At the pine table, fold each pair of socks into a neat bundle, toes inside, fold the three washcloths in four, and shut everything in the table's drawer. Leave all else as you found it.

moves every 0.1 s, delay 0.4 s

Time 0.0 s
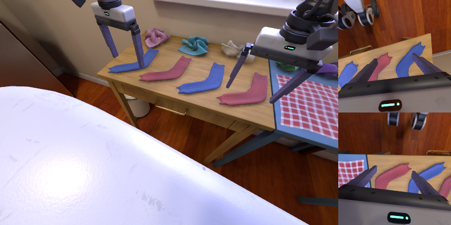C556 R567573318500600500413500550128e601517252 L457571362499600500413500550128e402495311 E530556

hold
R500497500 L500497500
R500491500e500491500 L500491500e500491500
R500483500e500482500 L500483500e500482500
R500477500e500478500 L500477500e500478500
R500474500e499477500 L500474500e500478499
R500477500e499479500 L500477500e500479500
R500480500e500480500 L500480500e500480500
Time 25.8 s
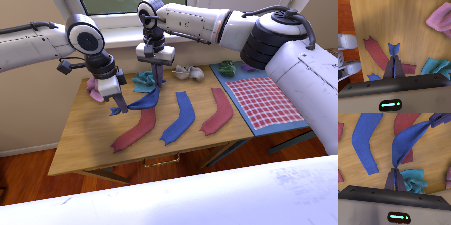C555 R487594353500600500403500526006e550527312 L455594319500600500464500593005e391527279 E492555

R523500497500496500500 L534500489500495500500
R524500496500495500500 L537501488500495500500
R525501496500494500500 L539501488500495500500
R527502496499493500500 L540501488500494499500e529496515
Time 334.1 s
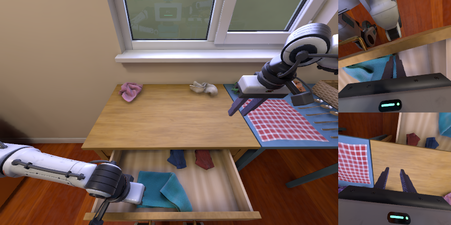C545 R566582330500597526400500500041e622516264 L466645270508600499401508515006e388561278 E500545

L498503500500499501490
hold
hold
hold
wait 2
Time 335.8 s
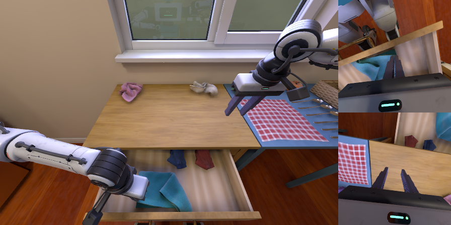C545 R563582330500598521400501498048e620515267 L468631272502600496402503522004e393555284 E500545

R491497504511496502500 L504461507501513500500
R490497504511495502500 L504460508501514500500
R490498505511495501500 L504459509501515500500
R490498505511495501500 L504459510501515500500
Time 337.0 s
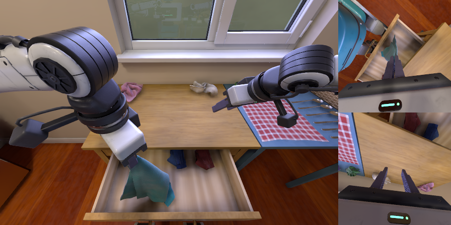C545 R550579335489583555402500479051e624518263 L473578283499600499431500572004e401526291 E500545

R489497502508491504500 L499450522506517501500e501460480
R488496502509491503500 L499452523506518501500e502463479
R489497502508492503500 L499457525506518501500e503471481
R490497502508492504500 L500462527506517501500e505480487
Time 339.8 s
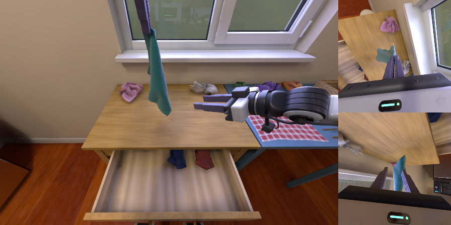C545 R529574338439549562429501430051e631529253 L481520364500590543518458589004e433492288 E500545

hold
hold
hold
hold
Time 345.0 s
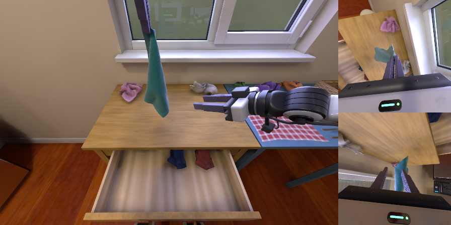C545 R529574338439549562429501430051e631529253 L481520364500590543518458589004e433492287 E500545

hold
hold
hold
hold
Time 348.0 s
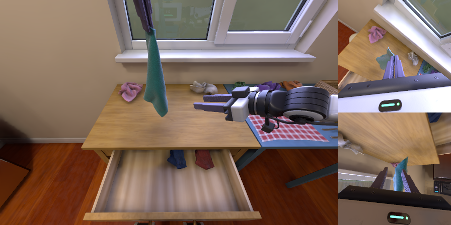C545 R529574338439549562429501430051e631529253 L482519365505585552572461557004e426492287 E500545

L501500500504515506500
L501499500504515506500
L502500500504515506500
L501500501504515505500
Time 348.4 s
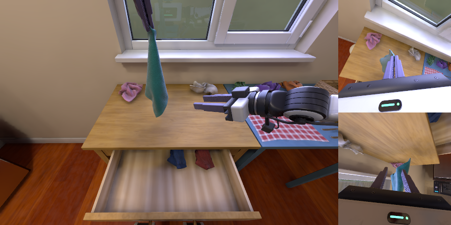C545 R529574338439549562429501430051e631529253 L483518365509584554587467537004e423493287 E500545

L501499500504514505500
L501499500504514505500
L502500500504514505500
L501500500504513505500
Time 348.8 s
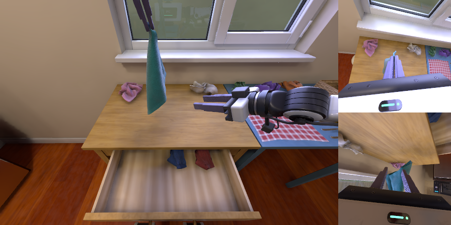C545 R529574338439549562429501430051e631529253 L483518365514582556596474514004e419494286 E500545

L501499500504512505500
L501499499503512505500
L501500499503511505500
L501500500503511504500
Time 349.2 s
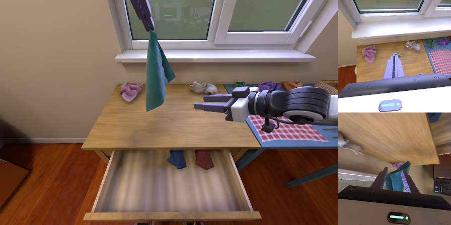C545 R529574338439549562429501430051e631529253 L484518365520579558598482492004e415496287 E500545

L501500500503510503500e494501498
L501500499503509503500
L500500499502508503500
L500500500502507503500
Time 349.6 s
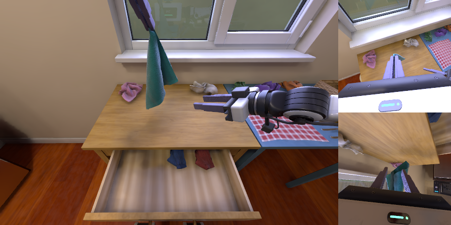C545 R529574338439549562429501430051e631529253 L484518365524578558596490473004e413498287 E500545

L500500500502506502500
L501500500501505502500
L501500499501504502500
hold
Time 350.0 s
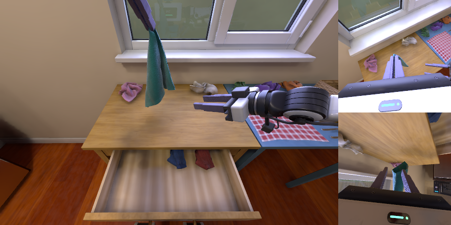C545 R529574338439549562429501430051e631529253 L484518365528577557592496460004e411499286 E500545

hold
hold
hold
hold
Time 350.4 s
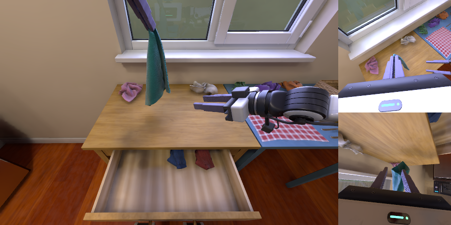C545 R529574338439549562429501430051e631529253 L485518365530577557588500453004e410499286 E500545

hold
hold
hold
hold
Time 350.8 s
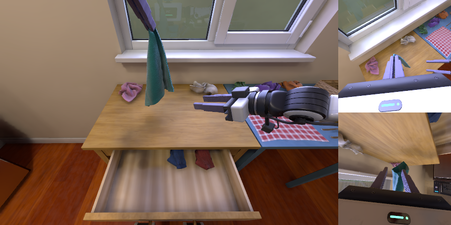C545 R529574338439549562429501430051e631529253 L485518365530576557588500453004e410499286 E500545

hold
hold
hold
hold
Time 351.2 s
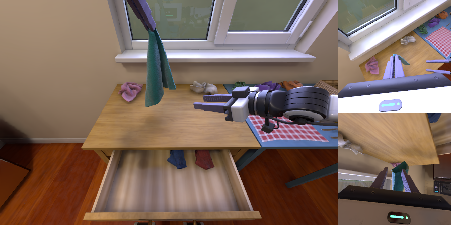C545 R529574338439549562429501430051e631529253 L485518365530576557588500453004e410499286 E500545

hold
R499500501
R492500505
R484500510499501499500e489492522
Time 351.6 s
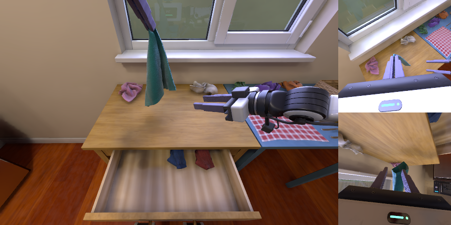C545 R529574338439549562429501430051e631529253 L485518365530576557588500453004e410499286 E500545

R478500514498502498500
R475499517498502498503
R474499517498502499500
R474499517499502499504
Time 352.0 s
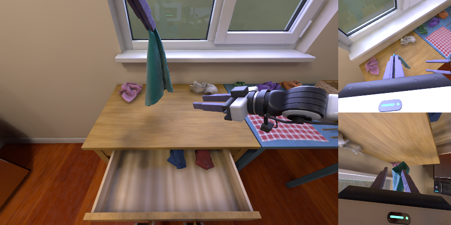C545 R527574339439549562429501430051e630528255 L485518365530576557588500453004e410499286 E500545

R477498515499502499500
R482499512
R490499506
R497500502500500500500
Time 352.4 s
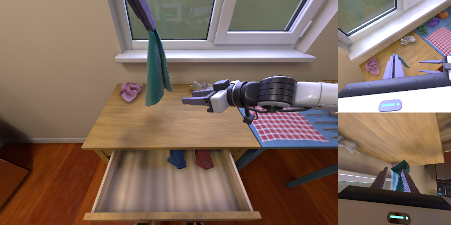C545 R517574346442553562427500432051e621525269 L485518365530576557588500453004e410499286 E500545

R500500500
hold
hold
hold
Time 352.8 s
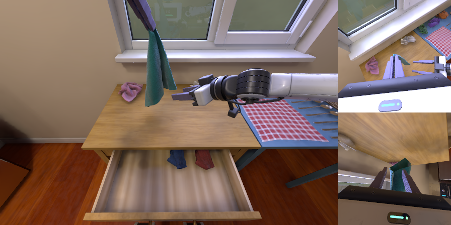C545 R509573351444554563426500433055e614524277 L485518365530576557588500453004e410499286 E500545

hold
hold
hold
hold
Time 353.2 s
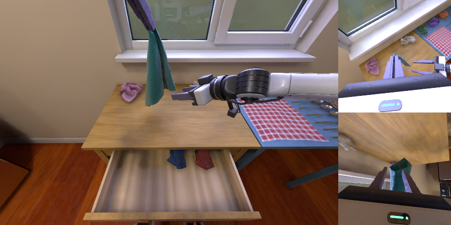C545 R509573351444554562426500433055e614524277 L485518365530576557588500453004e410499286 E500545

hold
hold
hold
hold
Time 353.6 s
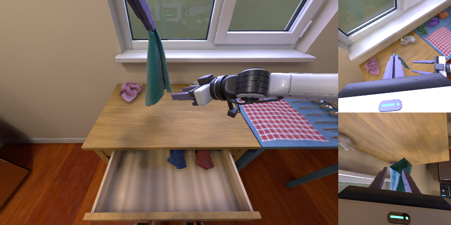C545 R509573351444554562426500433055e614524277 L485518365530576557588500453004e410499286 E500545

hold
hold
hold
hold
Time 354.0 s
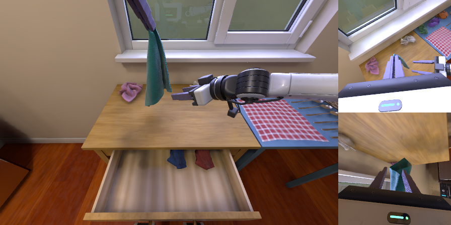C545 R509573351444554562426500433055e614524277 L485518365530576557588500453004e410499286 E500545

hold
hold
hold
R495501505
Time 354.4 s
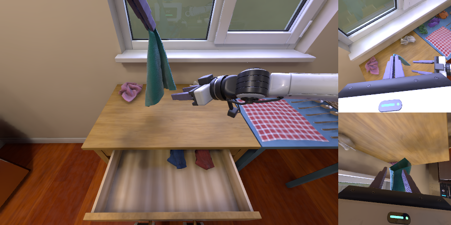C545 R509573351444554562426500433055e614524277 L485518365530576557588500453004e410499286 E500545

R490502509
R487504512
R485504514500501500500
R486503513
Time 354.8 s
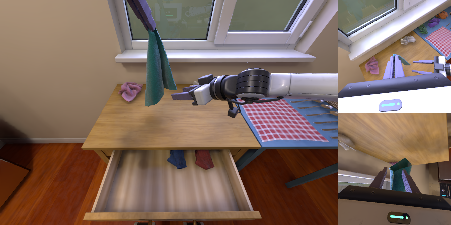C545 R509573351444554563426500433055e614524277 L485518365530576557588500453004e410499286 E500545

R489503511
R494501506
R498500502
hold
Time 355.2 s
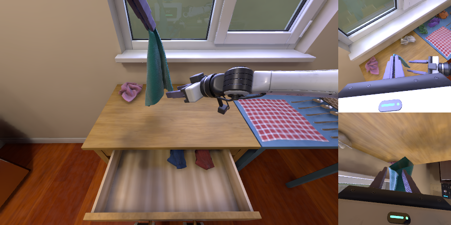C545 R503575357444554563425500434055e608524283 L485518365530576557588500453004e410499286 E500545

R500500500500500500460
R500500500500500500460
R500500500500500500460
hold
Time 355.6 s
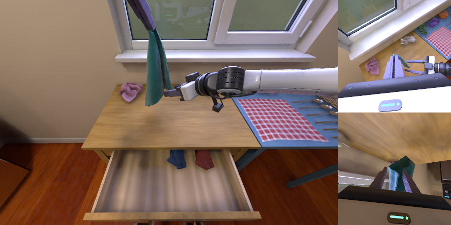C545 R500575359444554563425500434055e605525286 L485518365530576557588500453004e410499286 E500545

R500500499500500500464
hold
hold
hold
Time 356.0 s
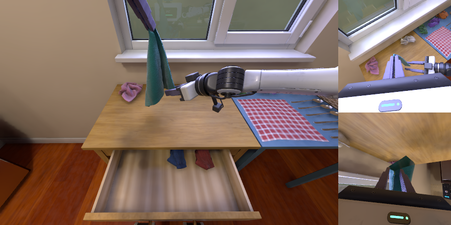C545 R500575359444554563425500434026e605525286 L485518365530576557588500453004e410499286 E500545

hold
hold
hold
hold
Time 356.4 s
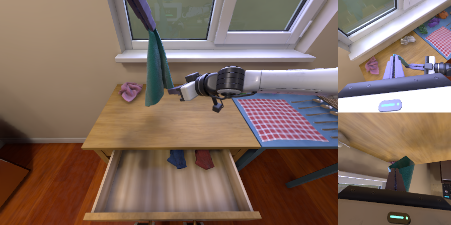C545 R500575359444554563425500434003e605525285 L485518365530576557588500453004e410499286 E500545

R503498501499500500500 L499500500499500500500
R506496501498500499500 L497501500498500499500
R508495500496500498500e500483496 L496502500497500498500
R509494500495501498500e500480495 L495504501496499498500
R511492500494501497500 L495505500495499499500
R514491500493501497500 L495505500494499499500
R515489500492501497500 L493506500493498498500
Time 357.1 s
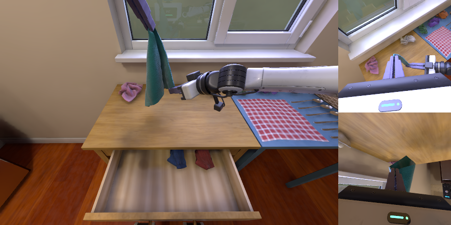C545 R502574359445555562425499434003e605523285 L484518365531577556588499453004e410500286 E500545

R516487501491501497500 L492508500493498497500
R516486501491501497500 L492509500493499497500
R516486500491501497500 L491509500493498497500
R517485500491501496500 L492510500493498497500
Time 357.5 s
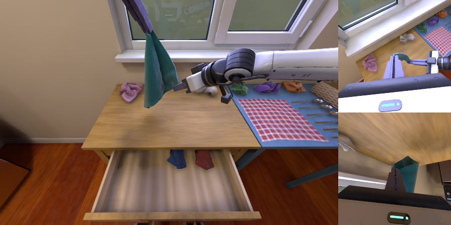C545 R507571359448563558424497435003e606515282 L482520365532580550589493455004e410500287 E500545

R516483501491501496500 L492511500493498497500
R515482501491501497500 L493512500492498497500
R515482501491501497500 L494513499492498497500
R514482501491501497500 L495513499492498497500
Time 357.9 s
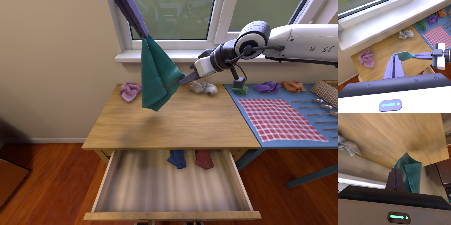C545 R514565359452572549423492437003e606511280 L478524365534584542590485459004e410503288 E500545

R512482501491501496500 L495513499493498498500
R511482501491501496500 L497513500493498498500
R510482501492501497500 L499512500493498497500e504503504
R509483501492501497500e486502510 L500511499493499497500e504502503
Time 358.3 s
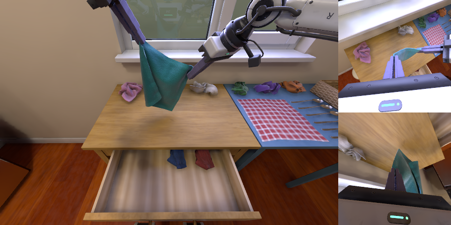C545 R521557360456581539422487439003e604508281 L475529365537587533590476463004e410506290 E500545

R508484501493501497500e485511515 L500510499493499498500
R506487502493501497500e484516515 L500509500494498498500
R505489501494501497500e483516515 L501508500495498498500
R504492500496501498500e485516514 L500506500497499498500
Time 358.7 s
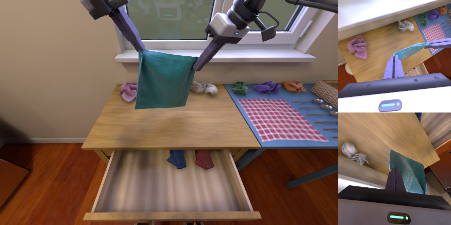C545 R526549360461588528420483442003e598505283 L474535365539589525590469469004e411508291 E500545

R504495500497501499500e488514511 L500504500498499499500
Re492508506 L500502500
R501499500499500500500 L500501500499500500500
R500499500
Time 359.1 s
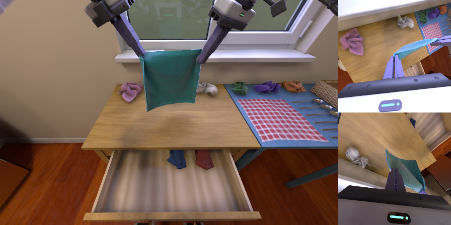C545 R529543360465592519419480445003e591511290 L474539364542589517589463474004e413510292 E500545

hold
hold
hold
hold
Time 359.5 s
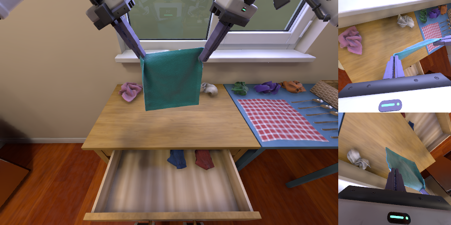C545 R530542360466592516419479446003e588514293 L474540364542589516589462475004e413510293 E500545

hold
hold
hold
hold
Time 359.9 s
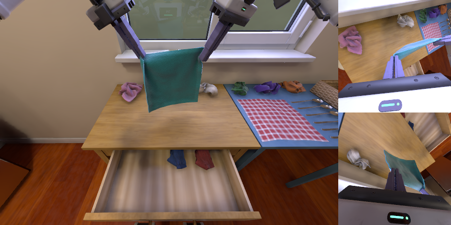C545 R530541360466592516419479446003e588514293 L474540364542589516589462475004e413510293 E500545

hold
hold
hold
hold
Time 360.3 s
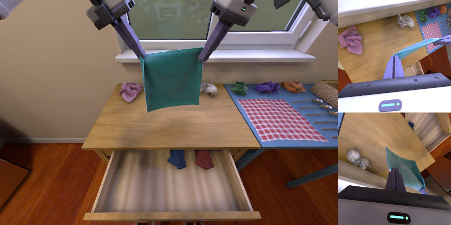C545 R530541360466592516419479446003e588514293 L474540364542589516589462475004e413510293 E500545

hold
hold
hold
hold
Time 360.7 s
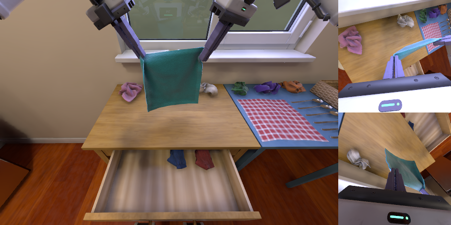C545 R530541360466592516419479446003e588514293 L474540364542589516589462475004e413510293 E500545

hold
hold
R500502505501501500500 L499501505501499500500
R499503511502502500500 L499502510502499500500
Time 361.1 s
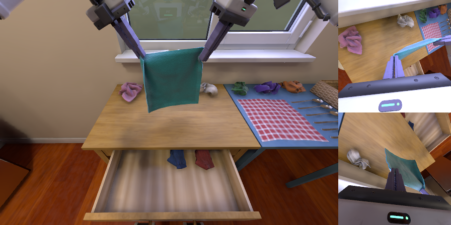C545 R530541360466592516419479446003e588514293 L474540364542589516589462475004e413510293 E500545

R499505513503503501500 L499504513503499500500
R500506513503504501500 L500504514504499500500
R501507514504504501500 L500505514505499499500
R500508514504503501500 L500506513505499499500
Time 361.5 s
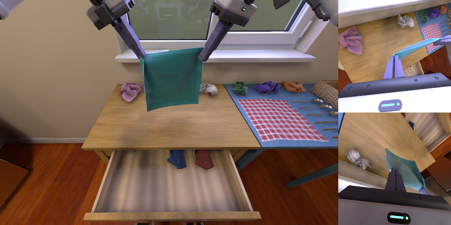C545 R530542361466592517418480446003e588514293 L474540365542589517589462475004e414510293 E500545

R499510513504504501500 L499508513505498500500
R500511513504504501500 L500509513505498500500
R501514512505502501500 L500512512505499500500
R500516511505501500500 L499515511504500500500
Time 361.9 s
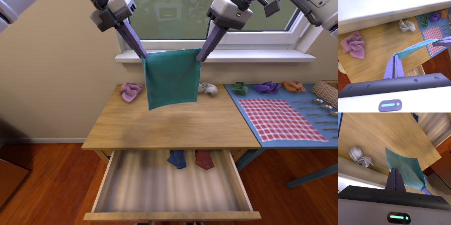C545 R530544367466591523416482449003e587516293 L474542371543588522589463474004e415512294 E500545

R500517509504500500500 L499517508504500500500
R500515505503500500500 L500516504504500499500
R500513495 L500513495e486504496
R500510486 L499510487499500500500
